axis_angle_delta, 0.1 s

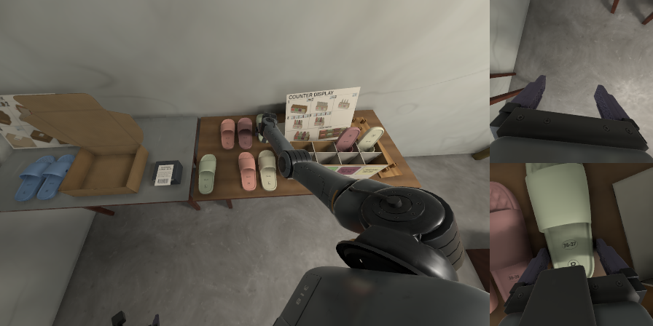R 563 -647 767, 22 -26 -94, -76 -65 0, 94. L 326 328 867, 35 14 -93, -48 -82 -30, 94. Base. Head -49 60. Camera 204 -50 1586, 33 -37 -87, -75 -66 0

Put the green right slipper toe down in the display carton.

right position: 0.0 0.0 0.0; gripper: 5.6
base: 0.0 0.0 0.0
